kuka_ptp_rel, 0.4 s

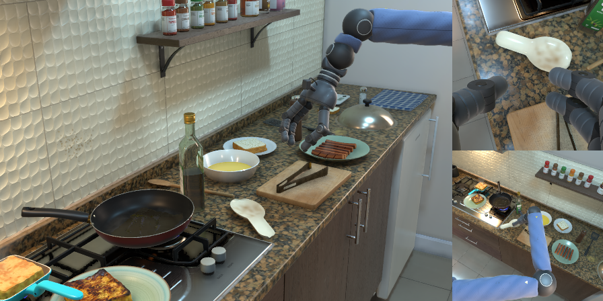R joints 88 69 -85 97 -62 15 154, 827 -434 1112, 31 47 -83, 85 -53 2, 44, tips 0 -34 176, 15 32 178, -15 32 178. Torso joints 793. Base. Camera 491 946 1620, 35 -87 -36, -93 -37 -1

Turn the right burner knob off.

PTP_REL {A1 -1.47, A2 1.77, A3 2.48, A4 4.69, A5 4.12, A6 -0.99, A7 5.99}
GRIP(45.3)
